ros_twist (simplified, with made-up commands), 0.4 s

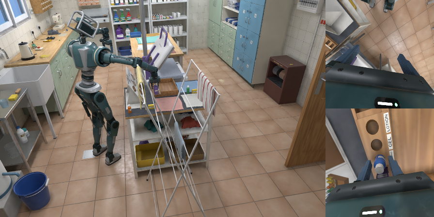R 447 -454 59, 9 9 -99, 75 -67 0, 48. L 343 83 384, 0 0 -100, 0 100 0, 110. Base. Camera -1151 -1913 1134, 65 55 -52, 63 -78 -4

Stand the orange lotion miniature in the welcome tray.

right_twist: {linear: {x: -0.002, y: 0.000, z: 0.088}, angular: {x: 0.00, y: 0.00, z: 0.00}}
right_gripper: {position: 0.048}
left_twist: {linear: {x: 0.000, y: 0.000, z: 0.000}, angular: {x: 0.00, y: 0.00, z: 0.00}}
left_gripper: {position: 0.110}
cmd_vel: {linear: {x: 0.000, y: 0.000}, angular: {z: 0.000}}
